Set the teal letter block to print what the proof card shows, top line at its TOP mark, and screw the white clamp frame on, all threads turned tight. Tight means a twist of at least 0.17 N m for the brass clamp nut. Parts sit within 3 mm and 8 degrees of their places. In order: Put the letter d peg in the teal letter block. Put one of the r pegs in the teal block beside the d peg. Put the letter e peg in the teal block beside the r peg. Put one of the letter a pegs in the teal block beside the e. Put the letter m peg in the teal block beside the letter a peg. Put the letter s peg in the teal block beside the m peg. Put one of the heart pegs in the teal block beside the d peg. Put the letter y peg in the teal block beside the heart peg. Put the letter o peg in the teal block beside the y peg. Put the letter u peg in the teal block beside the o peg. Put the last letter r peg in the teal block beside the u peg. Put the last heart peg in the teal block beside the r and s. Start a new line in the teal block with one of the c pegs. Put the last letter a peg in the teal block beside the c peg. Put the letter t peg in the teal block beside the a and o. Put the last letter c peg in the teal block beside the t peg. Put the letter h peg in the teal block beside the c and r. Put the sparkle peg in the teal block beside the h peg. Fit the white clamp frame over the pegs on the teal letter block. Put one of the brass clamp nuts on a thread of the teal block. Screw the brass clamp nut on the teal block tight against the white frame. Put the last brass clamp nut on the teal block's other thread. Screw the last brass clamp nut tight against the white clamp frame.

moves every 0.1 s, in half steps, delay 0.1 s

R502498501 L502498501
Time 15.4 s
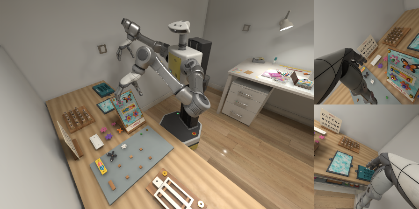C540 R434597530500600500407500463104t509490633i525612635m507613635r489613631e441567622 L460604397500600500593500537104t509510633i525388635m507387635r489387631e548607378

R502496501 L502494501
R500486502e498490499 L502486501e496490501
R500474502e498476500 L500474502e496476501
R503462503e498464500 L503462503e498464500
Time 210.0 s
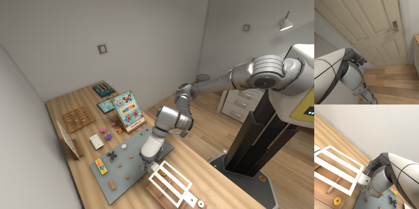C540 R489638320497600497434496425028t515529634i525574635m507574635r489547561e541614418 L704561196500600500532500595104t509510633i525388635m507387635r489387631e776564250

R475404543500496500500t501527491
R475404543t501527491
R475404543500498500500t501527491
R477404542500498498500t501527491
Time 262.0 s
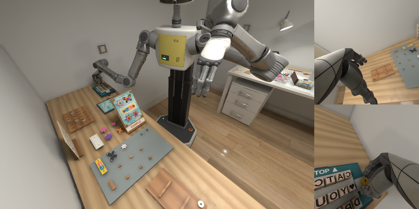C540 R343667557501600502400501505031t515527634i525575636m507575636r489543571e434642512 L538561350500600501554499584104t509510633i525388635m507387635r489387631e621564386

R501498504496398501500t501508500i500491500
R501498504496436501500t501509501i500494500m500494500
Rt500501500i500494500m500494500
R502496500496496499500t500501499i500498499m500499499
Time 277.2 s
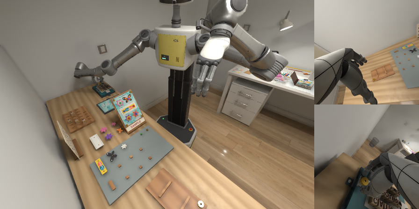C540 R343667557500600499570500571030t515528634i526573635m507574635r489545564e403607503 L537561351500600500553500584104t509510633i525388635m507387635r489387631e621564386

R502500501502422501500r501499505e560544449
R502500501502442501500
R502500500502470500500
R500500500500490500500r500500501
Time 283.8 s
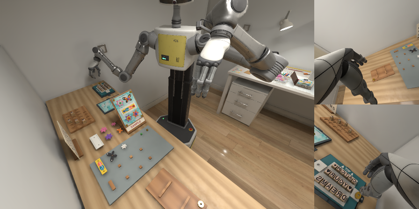C540 R348643548499600503433501426035t514525635i525576635m506577635r489543571e424640534 L537561350500600501554499584104t509510633i525388635m507387635r489387631e620564386

R522474470494486499500e514504558
Re504500518
R501498498496500499500
hold
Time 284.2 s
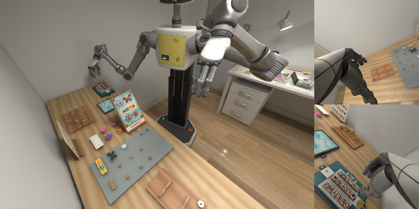C540 R351639542500600501440500420035t514525635i525576635m506577635r489543571e428642549 L538561350500600501554499584104t509510633i525388635m507387635r489387631e620564386

hold
R497492507500502502500e496498509
R490472517501504506500e493492532
R480446527501508512500e488480562
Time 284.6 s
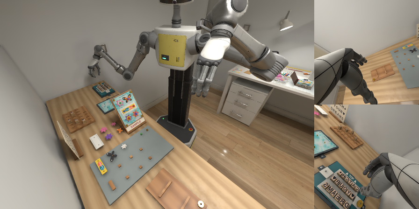C540 R351637543499600501439500421035t514525635i525576635m506577635r489543571e428642549 L538561350500600500554500584104t509510633i525388635m507387635r489387631e621564386

R473422533500510516500e485466592
R472400529498510519500e483450617
R478386513498508519500e482430632
R491384488497502515500e482410634
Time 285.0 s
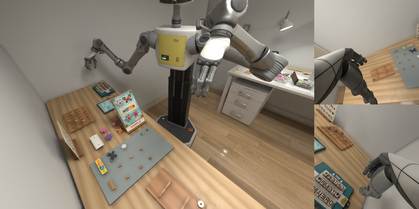C540 R344619549487599502434493425035t514525635i525576635m506577635r489543571e425635569 L537561351500600500554500584104t509510633i525388635m507387635r489387631e621564386

R507394459496496509500e485394629
R524414437496492501500e486382614
R539442423496492493500e487378592
R549468421496492484500e490382572
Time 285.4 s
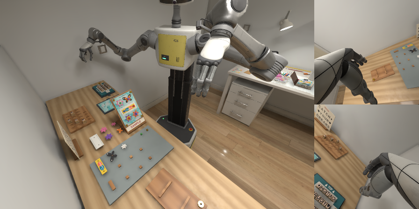C540 R346599539484599501436490424035t514525635i525576635m506577635r489543571e421612596 L538561351500600500554500584104t509510633i525388635m507387635r489387631e620564386

R553490428497492480500e492396551
R550504441497494480500e491416531
R540508460498496484500e494442518
R526506479498498490500e498470509
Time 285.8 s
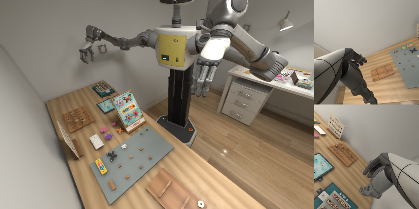C540 R357597524497600501439499421035t514525635i525576635m506577635r489543571e418589608 L538561350500600500554500584104t509510633i525388635m507387635r489387631e620564386

R513500493e499488502
hold
hold
hold
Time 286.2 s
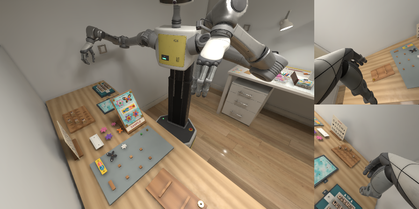C540 R359598522500600500439500421035t514525635i525576635m506577635r489543571e418585609 L538561351500600500554500584104t509510633i525388635m507387635r489387631e620564386

hold
hold
R502498500
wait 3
B501501501
B503505503
B506511505
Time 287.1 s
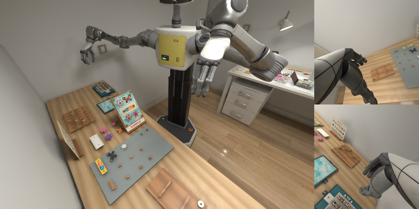C540 R359598522500600500439500420035t514525635i525576635m506577635r489543571e418585609 L538561350500600500553500585104t509510633i525388635m507387635r489387631e621564386

B509517508
B512522511
B515527514
B518532517
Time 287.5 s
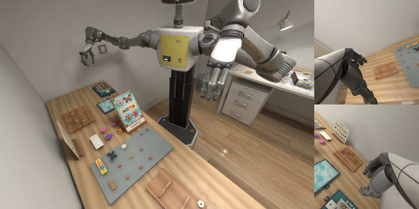C540 R363598511500600500441500419035t514525635i525576635m506577635r489543571e419585599 L545561344500600500551500586104t509510633i525388635m507387635r489387631e628565381

B520537519
B523542521
B525546524
B526549526
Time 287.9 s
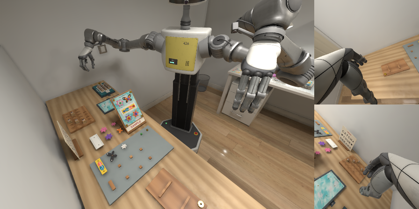C540 R372598485500600500446500416035t514525635i525576635m506577635r489543571e424585576 L564561329500600500546500589104t509510633i525388635m507387635r489387631e644565370

B528553527
B530556528
B532559530
B532561531
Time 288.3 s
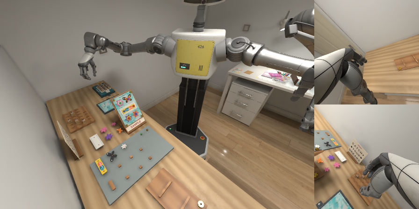C540 R389598449500600500453500412035t514525635i525576635m506577635r489543571e434585544 L594561309500600500539500592104t509510633i525388635m507387635r489387631e670564357

B533563532
B533563533
B534564533
B534564533
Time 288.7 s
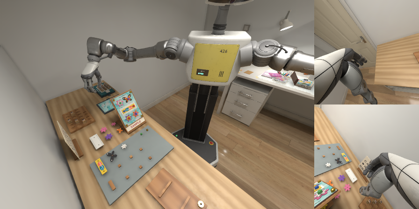C540 R413598407500600500462500408035t514525635i525576635m506577635r489543571e448585507 L630561288500600500530499595104t509510633i525388635m507387635r489387631e701564344

B534564533
B534564532
B533563531
B532560531
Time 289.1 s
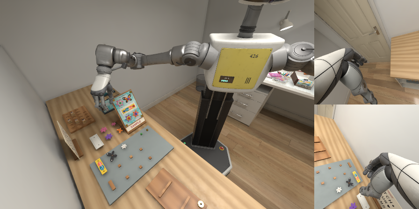C540 R442598368500600500471500404035t514525635i525576635m506577635r489543571e466585470 L669561271500600500520500598104t509510633i525388635m507387635r489387631e735564333

B531558530
B529555528
B528552527
B526548525
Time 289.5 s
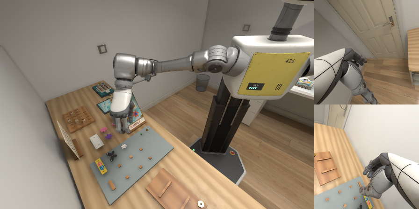C540 R471598335500600500480500402035t514525635i525576635m506577635r489543571e486585439 L707561258500600501511499599104t509510633i525388635m507387635r489387631e766564327

B524544523
B522540521
B519536518
B517531516
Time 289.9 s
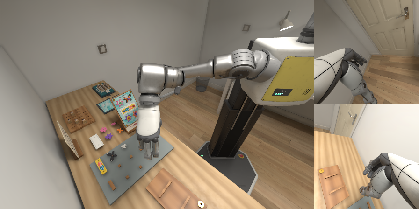C540 R496598311500600500487500401035t514525635i525576635m506577635r489543571e503585416 L737561251500600501504499600104t509510633i525388635m507387635r489387631e790564324

B514526513
B511521511
B508515508
B506509505
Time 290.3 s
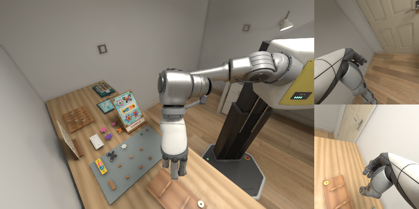C540 R512598297500600500491500400035t514525635i525576635m506577635r489543571e515585403 L755561248500600501500499600104t509510633i525388635m507387635r489387631e805564323

hold
hold
hold
hold
